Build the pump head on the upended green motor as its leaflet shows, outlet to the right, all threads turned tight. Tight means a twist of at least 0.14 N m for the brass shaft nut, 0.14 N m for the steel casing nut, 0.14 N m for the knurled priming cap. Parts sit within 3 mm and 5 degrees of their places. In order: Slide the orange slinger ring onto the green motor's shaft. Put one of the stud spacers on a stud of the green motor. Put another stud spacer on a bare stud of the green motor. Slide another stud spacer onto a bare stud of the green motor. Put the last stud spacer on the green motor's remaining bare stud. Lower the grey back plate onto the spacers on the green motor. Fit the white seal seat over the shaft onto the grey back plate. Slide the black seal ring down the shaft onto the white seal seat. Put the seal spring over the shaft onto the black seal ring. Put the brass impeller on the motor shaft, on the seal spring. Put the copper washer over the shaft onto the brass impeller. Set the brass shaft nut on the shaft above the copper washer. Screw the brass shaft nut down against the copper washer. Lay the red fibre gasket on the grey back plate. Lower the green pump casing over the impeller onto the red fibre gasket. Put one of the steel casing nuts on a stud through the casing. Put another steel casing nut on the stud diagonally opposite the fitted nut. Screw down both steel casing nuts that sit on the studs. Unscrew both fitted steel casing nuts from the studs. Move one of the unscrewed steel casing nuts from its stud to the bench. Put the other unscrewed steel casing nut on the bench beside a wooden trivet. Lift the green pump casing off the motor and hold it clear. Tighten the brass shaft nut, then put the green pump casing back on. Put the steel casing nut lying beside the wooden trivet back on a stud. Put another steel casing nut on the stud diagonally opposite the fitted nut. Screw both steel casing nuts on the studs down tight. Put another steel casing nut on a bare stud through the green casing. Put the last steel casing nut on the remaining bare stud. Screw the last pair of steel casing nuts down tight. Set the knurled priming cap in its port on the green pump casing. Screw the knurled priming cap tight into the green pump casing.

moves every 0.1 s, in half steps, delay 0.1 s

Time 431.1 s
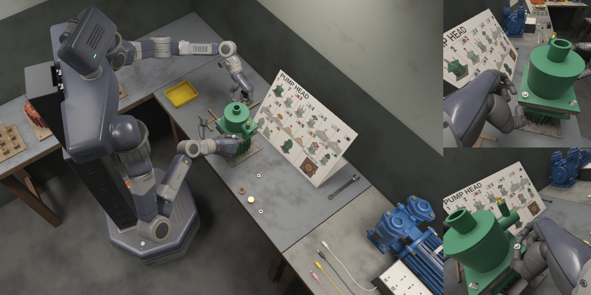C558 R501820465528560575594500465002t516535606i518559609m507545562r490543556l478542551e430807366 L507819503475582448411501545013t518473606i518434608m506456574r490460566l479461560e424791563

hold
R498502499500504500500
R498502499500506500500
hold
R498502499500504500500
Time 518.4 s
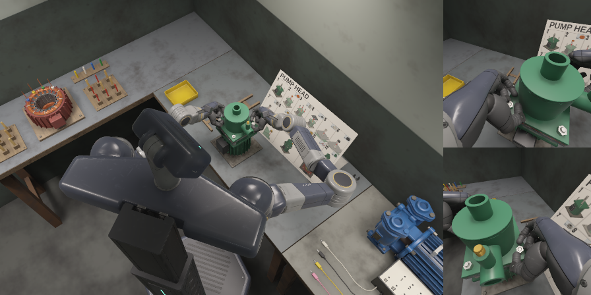C558 R518819478438579498496500600006t517532607i518561608m506543573r490540566l479539559e579768382 L491819484560579487478501403005t517468606i518438608m506457573r490460566l479461560e398818425

R517502490t499500500m500500502 L466498514
R526502493 L470498494t497497498
R532502491t498499500 L480500468t497496498
R523500512i500496499 L507500473t499499499
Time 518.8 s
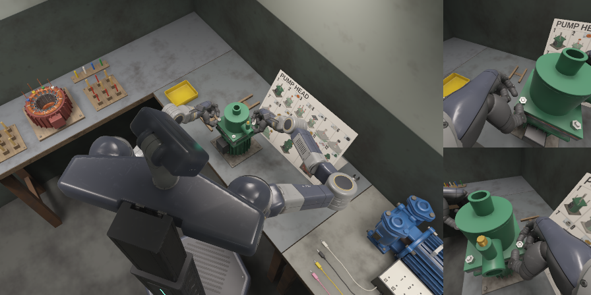C558 R520819476438579498496500600006t519533606i518565609m506544574r490540566l479539559e580769378 L484820485560579487478501402006t518468607i518438608m506457575r490460566l479461560e396819420

R508498533 L527498492
R487498523 L538496487t501501500
R475500498t500501500i500500499 L538498476m500500499
R462500498t502502500i500501500e498488514 L527500502e500488532
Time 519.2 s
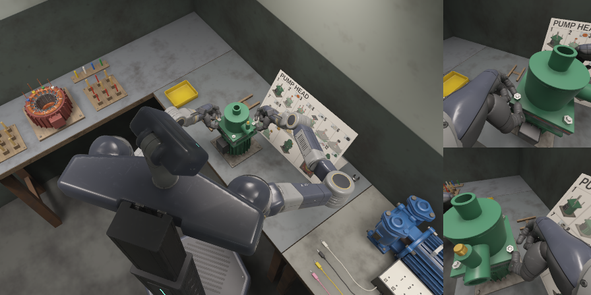C558 R523820480439579497496501600007t516531607i518561608m506544575r490540566l479539559e579770381 L488820482560579487478501402006t517467606i517435609m506457575r490460566l479461560e398820419

R455498505t504501501 L518500529m500500501
R457500485t507500502 L497506524
R466504462t509500502 L473506508m500499503
R481502473t510499503 L464502509m500499503
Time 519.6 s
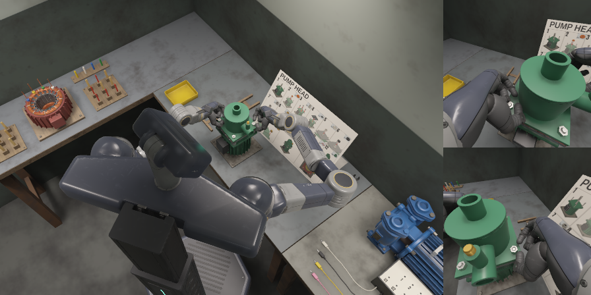C558 R521819479439579498497500600004t510534604i518562608m506544575r490540566l479539559e579768381 L492819485560579487477501403005t517468606i518439608m506457572r490460566l479461560e398818425

R515498495t502500501 L466498521t499499500
R526498495t499500500i500498499 L478498521t497497499m499500500
R533500488e505502478 Lt498495497m500500499
R525502486e506496481
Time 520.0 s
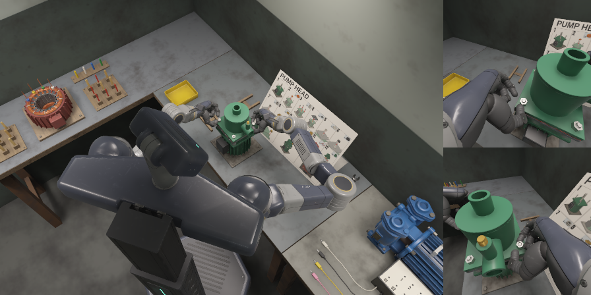C558 R520819476439579497496500600007t519532607i518565609m506544575r490540566l479539559e579770378 L485820486560579487477501403009t518471609i518439608m506456575r490460566l479461560e396818422

R512502487t499500500i501493498 Lt499495497
Ri501493497
R499498493i501493497 Lt500499500
Lt501500500
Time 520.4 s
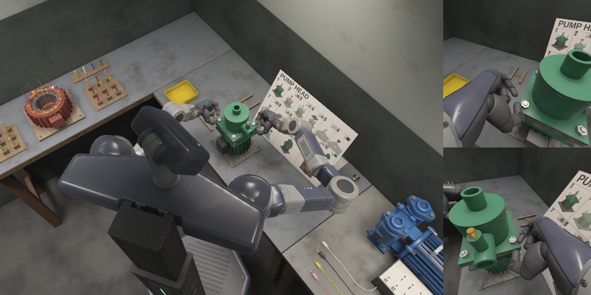C558 R524820475439579498496500600006t517532607i518563608m506544575r490540566l479539559e580769376 L485820488560579487478500403004t516466605i518439608m507456574r490460566l479461560e396818423

Ri500499500 L498498499
R499500513i499502501 L495500485t501501501
R499500540 L489504459t501502501
R491498539 L497504455
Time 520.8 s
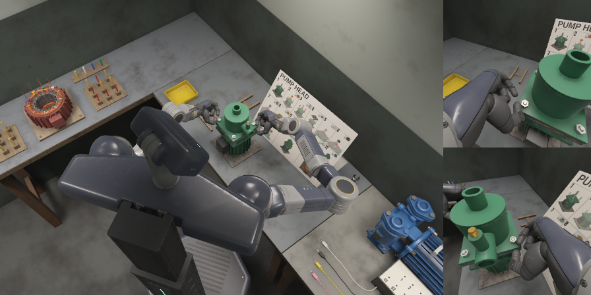C558 R524820475439579498496500600004t517533607i518560607m506544575r490540566l479539559e580769377 L485820487560579487478501403003t517466605i518439608m507456574r490460566l479461560e396819422

R478498506i500501501 L516500483
R466498493 L532500491
R456500502t504499501 L538500476
R455500493t506497503e498490514 L527502487
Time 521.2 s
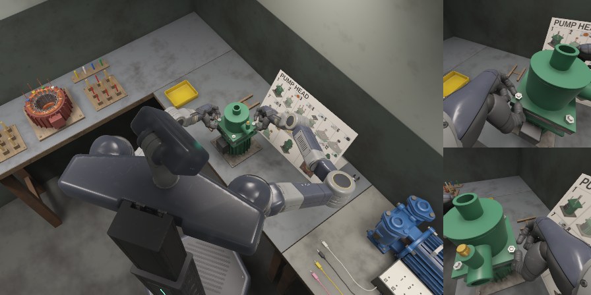C558 R522820480439579498497500600003t512535604i518561608m506544575r490540566l479539559e579769382 L488820482560579487478501402006t517468606i517436608m507456574r490460566l479461560e398820419

R461500463t508496504e506488485 L520502521i501503499e497482544
R471502456e509496473 L508506529e493482543
R486500477t513491507e502504490 L483506510m499500504
R513500494t506496503i500498499e500508496 L468500500m499500503
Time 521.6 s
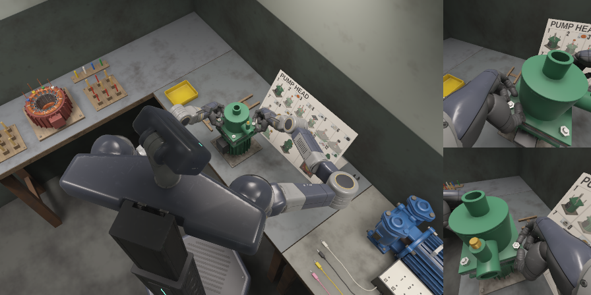C558 R520820476438579498497500600005t515534605i518564609m506544575r490540566l479539559e580768379 L491820485560579487478501403005t518468606i518439608m507456572r490460566l479461560e397818425

R531498489t499500500i500498499e501510481 L465500516i499499500m500500501
R529500499t496501499i500497498e499508491 L472500510
R516502530i501494497e492506525 L479502478t498498498
R496502535i501495497e489504537 L495502464t498498499
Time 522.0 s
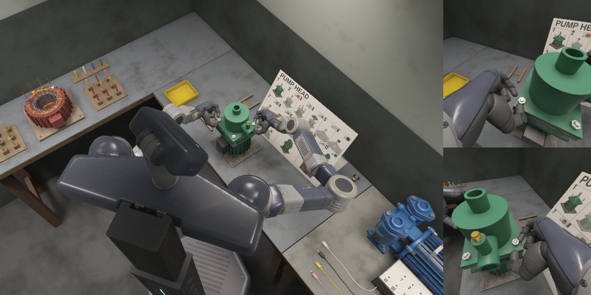C558 R523820476439579498496500600008t519531607i517565609m506544575r490540566l479539559e580769377 L485820486560579487478501403007t518469607i518438608m506456575r490460566l479461560e396819421

R478500506t500501500i500499500e497498514 L517500485t499499500
R465498495e500494504 L531500493i500502500
R458500507t502503500i500501501e495492522 L535502478t501500500
R465500501t503503499e498492514 L526502489i501502499
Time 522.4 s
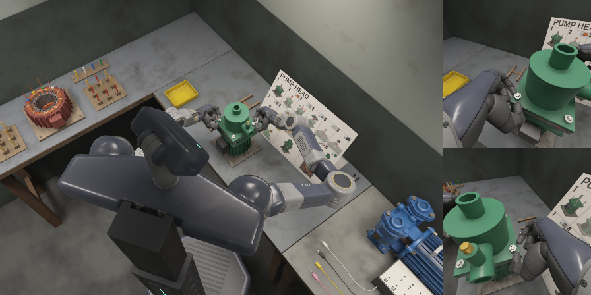C558 R521820479439579497496500600007t515530607i518561607m506544575r490540566l479539559e579769381 L487820482560579487478501402006t517467606i517435608m506456575r490460566l479461560e397820419

R481500473t502505498e508494481 L521502523t501496498i501506497m500500498r500499499l500499499
R502502462e510500465 L511502532t501492496i502509495m500500497r500500497l501500497
R513504479t500501500e502506484 L490502509t501491496i501508496m500500497r500500497l501499497
R520504489t499499500e499510491 L471498503i501504498m500500497r500500497
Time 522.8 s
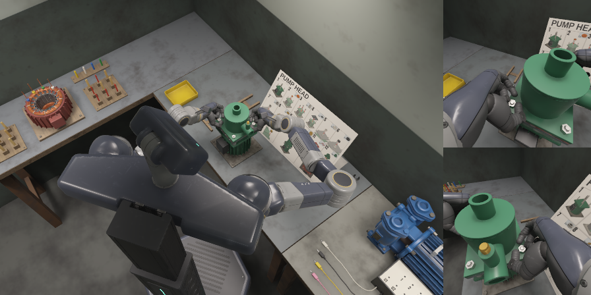C558 R518820477439579498497500600005t518534606i518562608m506546575r490540566l479539559e580768379 L491821485560579486477500403003t519467605i519441605m506456571r490460565l479461558e397818425

R529500488m500499499e502510479 L462498519t497505502i499495504m500499504r500500502l500500502
R524500499t499499500e499510491 L461498517t496507501i499493504r500500502l500500502
R510502530i500494498e492506525 L463498485t494503499r500500502
R492500536 L487502469i499499501m500500502r500500502l500500501
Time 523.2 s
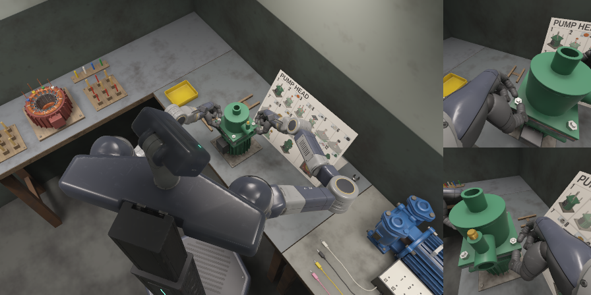C558 R524820476439579498496500600006t518533606i518564609m506543574r490540566l479539559e580769377 L486820485560579487477501403007t520470608i518439607m507456572r490460564l479461558e396819421

R478498506i500499500 L517500485t499499499
R468500494 L533500494t501498500
R457502504t504501501i500501500 L538500476
R456502497 L527502487t501499500
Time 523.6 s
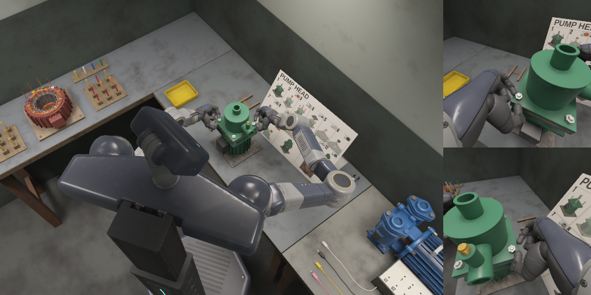C558 R522820480439579498497500600004t513533604i518561608m506543574r490540566l479539559e579769381 L487820482560579487478501402008t516469606i517436608m507456574r490460566l479461559e397820419

R460502465t508498503e506492485 L519502523i501504499
R471502456t509497506e509494473 L507506531m499500502
R485500479t510492508e502504490 L485504509i500500499m499500503
R512500496e500508496 L467500502i500499500m499500502
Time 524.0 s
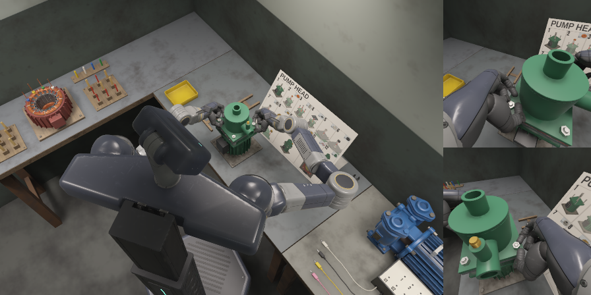C558 R520820476438579498497500600004t515535604i518564608m506543574r490540566l479539559e580768379 L491820485560579487478501403005t518468606i518439608m506456573r490460566l479461559e397818424

R531500489t499499500i500498500e503506482 L465500516m500500501
R529500499t497501499i500497499 L474502517
R517502528i501494498 L484502498
R496502535i501494497 L491502485t497497498
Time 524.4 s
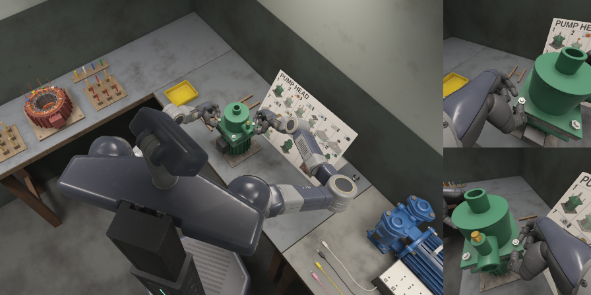C558 R523820476439579498496500600008t518532607i517565609m506543574r490540566l479539559e580769378 L485820486560579487477501403007t519470608i518438608m506456574r490460566l479461559e396819422

R479500509i500499499
R465500495t501503499i500501500 Lt499500500
R457502504t502503499 Lt501501500
R459502501e498490516 Lt501501501
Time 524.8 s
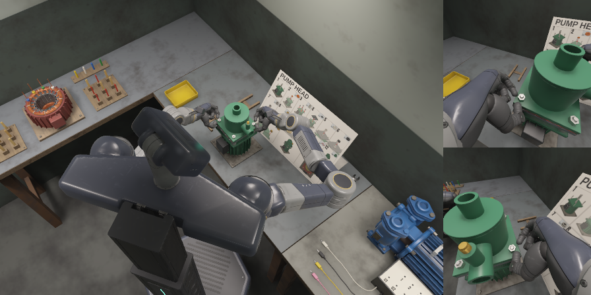C558 R522820479439579498497500600006t515531606i518561607m506543574r490540566l479539559e579769381 L485820484560579487478501403005t516467606i518438608m506456574r490460566l479461559e396820419

R476502475t503504499e507492483
R498502467m500500501e509500467 L497500503
R511502479e503506482
R521502491t499499500e500510489
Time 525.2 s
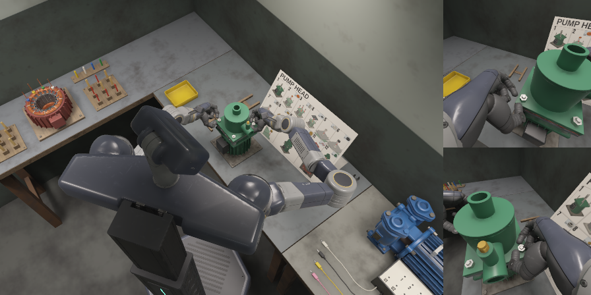C558 R518820477439579498497500600005t519533606i518561607m506544573r490540566l479539559e580768380 L484821485560579487478500403006t517468607i518438608m506456574r490460566l479461559e396820419

R531500489e502506484
R529502499
R515502528i500496499
R495500533i500497499
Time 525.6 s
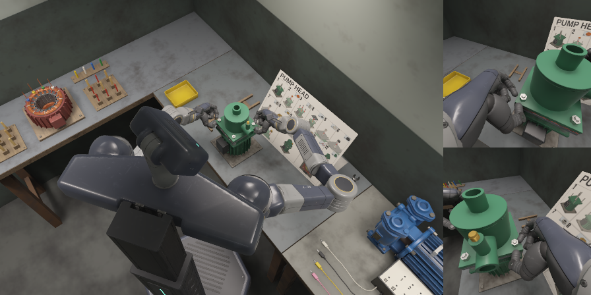C558 R523820476439579498496500600006t518533606i518564608m506543575r490540566l479539559e580769378 L484821484560579487478501403006t517468607i518438608m506456574r490460566l479461559e396820419

R479500509i500499500
R464502503t500504498
R455502514t501504499
R454502507i500501500
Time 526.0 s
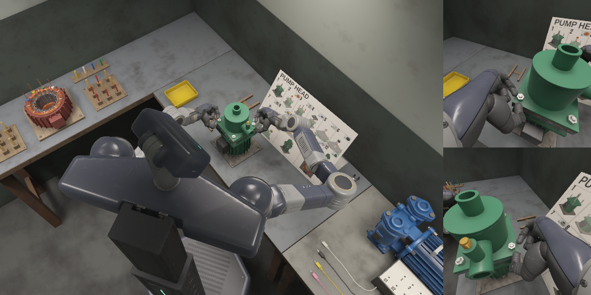C558 R523820478439579498497501600007t513530606i518561608m506543575r490540566l479539559e579768381 L485820483560579487477501403006t517468607i518438608m506456574r490460566l479461559e396819419

R459504479t506505499e505494487
R480508470t505503500e508496475
R509502482t502501500
R520502489t500499501
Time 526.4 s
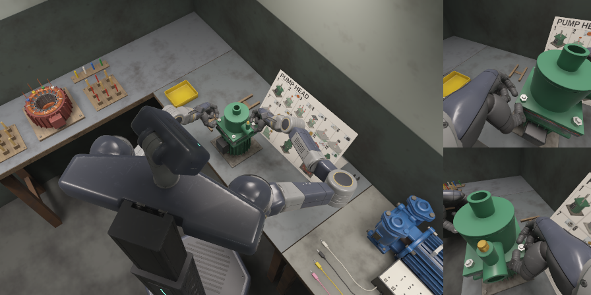C558 R519820477439579498497500600005t518534606i518562607m506544574r490540566l479539559e580768380 L484821485560579487478500402006t517468607i518438608m506456574r490460566l479461559e396820419

R530500484
R529500482i499498500
R519502486t499499500
R504504491i500493498
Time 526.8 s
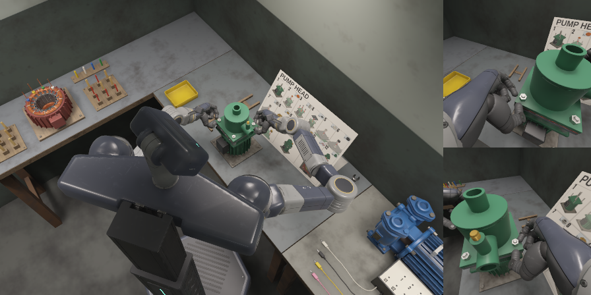C558 R523820475439579498497500600007t518533606i517567609m506543575r490540566l479539559e580769376 L484821484560579487478501402006t517468607i518438608m506456574r490460566l479461559e396820419

hold
Ri500496499
R500500511i500498500
R499500539
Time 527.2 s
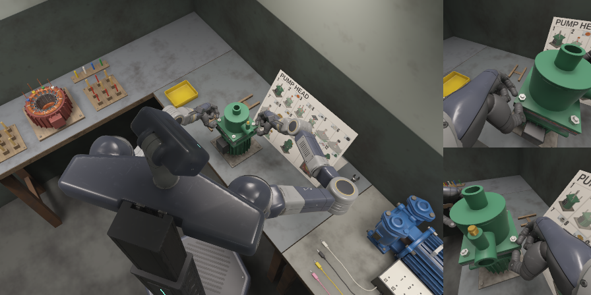C558 R524820474439579498496500600005t517532606i518560607m506543575r490540566l479539559e580770375 L484820484560579487478501403006t517468607i518438608m506456574r490460566l479461559e396820419

R491498539i499501501e490498541
R477498508i499502501e498492516
R462500502t501503498i500502500e500490511
R452502513t503503499
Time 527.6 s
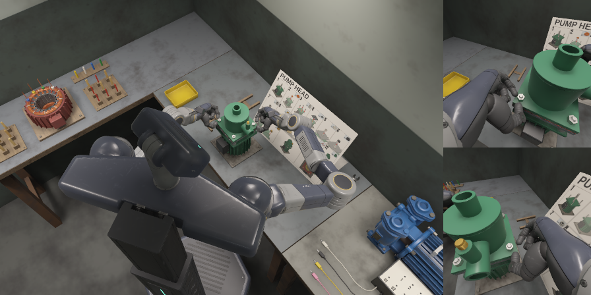C558 R524820479439579498497500600007t515530607i518560608m506543575r490540566l479539559e579769380 L485820483560579487477501403006t517468607i518438608m506456574r490460566l479461559e396819419

R453502505i500501500
R457504478t508503500
R484508470t504502500
R509500482
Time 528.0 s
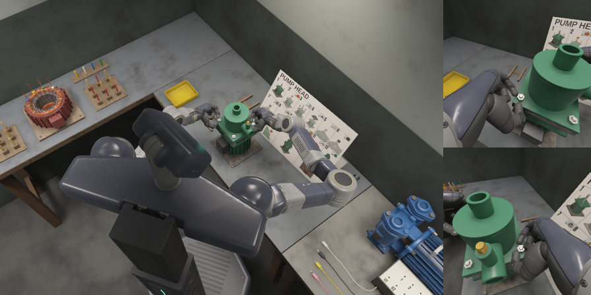C558 R518820478439579498497500600006t518532606i518561608m506544573r490540566l479539559e579768381 L484821484560579487478500403006t517468607i518438608m506456574r490460566l479461559e396820419

R520500489t499500500
R530500484t499499500e503506482
R529502497t499499500e501502492
R518504529i500495498e492504525
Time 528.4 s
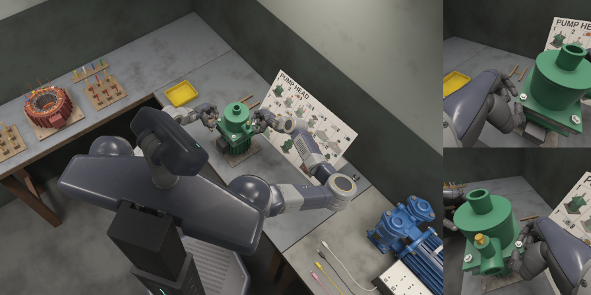C558 R521820476438579498496500600007t518533606i518566609m506543575r490540566l479539559e580769378 L484820484560579487478501402006t517468607i518438608m506456574r490460566l479461559e396820419

R497502533i500496499e490504535
R480498507e497498514
R467500495i500499500e500494506
R458500507t501501501i500501500e495492522
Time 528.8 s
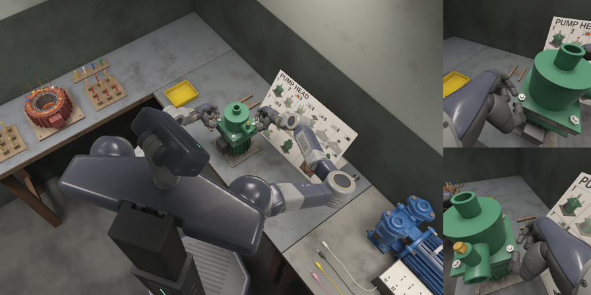C558 R523820480439579498497500600006t517531606i518561608m506543575r490540566l479539559e579769381 L485820484560579487478501403006t517468607i518438608m506456574r490460566l479461559e396820419

R457500500i500501500e498492516
R470504473t503502501e507494483
R498504467t502503500e509500467
R512502481t501501500e503506482
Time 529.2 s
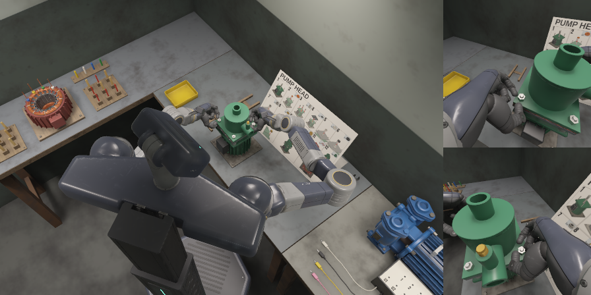C558 R518820478439579498497500600007t518532607i518562608m506544573r490540566l479539559e579767381 L484821484560579487478501403006t517468607i518438608m506456574r490460566l479461559e396820419

R521500491
R531500487t499499499
R530502499i500498499
R517502526t499500500i500495499
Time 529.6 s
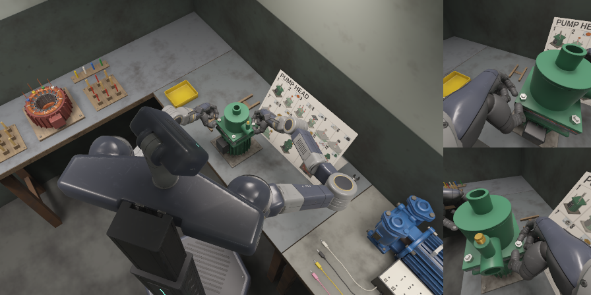C558 R521820476439579498496500600007t518533607i518566609m506543575r490540566l479539559e580769378 L484820484560579487478501402006t517468607i518438608m506456574r490460566l479461559e396820419

R498502532i500496499
R479500509i500499500
R464502503e500490511
R456502512t501504498i500501500e496488526
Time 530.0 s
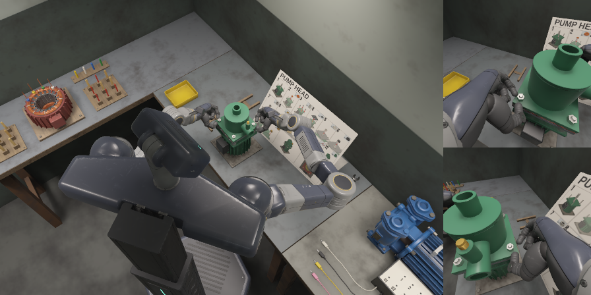C558 R524820479439579498497500600008t516529607i518561607m506543575r490540566l479539559e579770380 L485820483560579487477501403006t517468607i518438608m506456574r490460566l479461559e396820419

R455504505
R460506477t507505499
R478508469t506503500
R509502484 Li499500500
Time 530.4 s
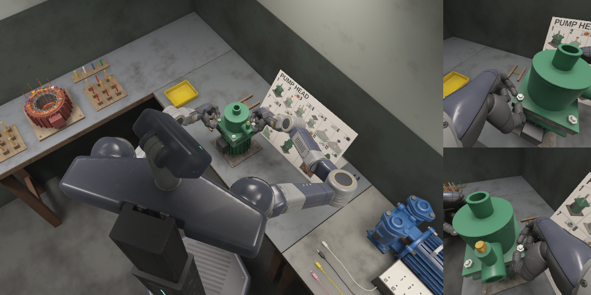C558 R518820478439579498497500600005t517533605i518562607m506544574r490540566l479539559e579767381 L485821484560579487478501403006t517468607i518438608m506456574r490460566l479461559e396820419

R520500489t500499501
R532500485t499499501
R531502498i500499500e501502492
R517504526t499499500i500495499
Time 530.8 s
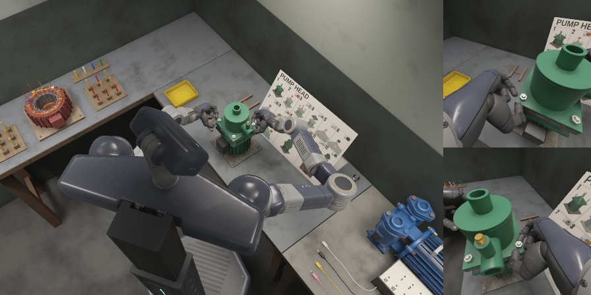C558 R521820476438579498496500600007t519533606i518566609m506543575r490540566l479539559e580769378 L484820484560579487478501402006t517468607i518438608m506456574r490460566l479461559e396820419

R497502533
R481500510
R466502504t499505498
R456502512i500501500
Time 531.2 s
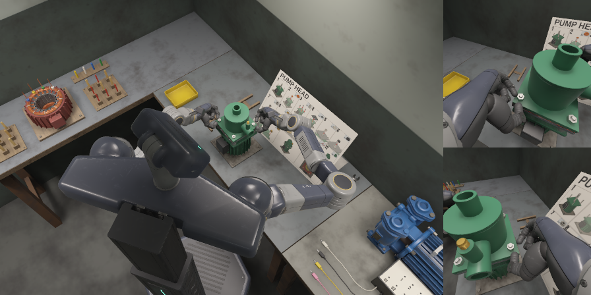C558 R523820478439579498496500600008t517529607i518561608m506543575r490540566l479539559e579769380 L485820483560579487477501403006t517468607i518438608m506456574r490460566l479461559e396820419

R457502506t503505500
R461504478t506506500e505494487
R475506472t509506500e507496477 Li500501500
R509502489t502500501
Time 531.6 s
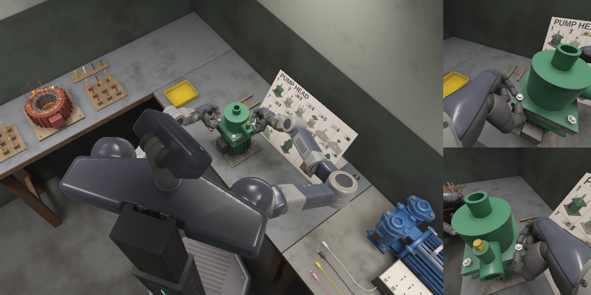C558 R518820477439579498497500600004t517534606i518562608m506543573r490540566l479539559e579768381 L485820484560579487478501403006t517468607i518438607m506456574r490460566l479461559e396820419

R521502491t500498501
R532502485
R531502498t499498500i500499500
R519504527
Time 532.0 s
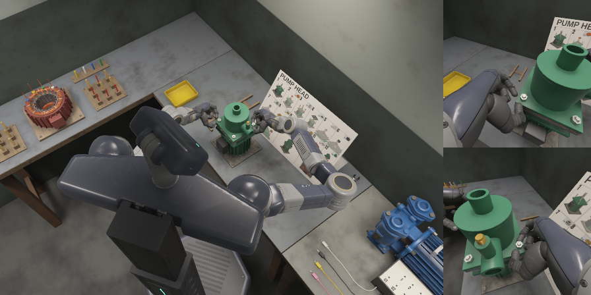C558 R521820476438579498496500600006t518533607i518565609m506543575r490540566l479539559e580769378 L484820484560579487478501402006t517468607i518438608m506456574r490460566l479461559e396820419

R498502532i500496499
R481500510i499499500
R466502504t499504498i499500500e500490511
R457502515i500501500e497488524
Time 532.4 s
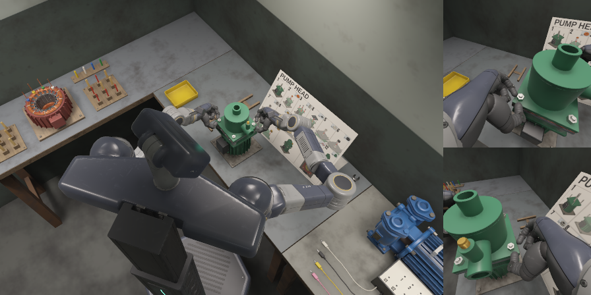C558 R523820478439579498497500600007t516530607i518561608m506543575r490540566l479539559e579769380 L485820483560579487477501403005t517468607i518438608m506456574r490460566l479461559e396820419

R457502506t503504499e497492518
R461504478e503500486
R476506473t506504500e506504474
R510502487t501500501e503508482
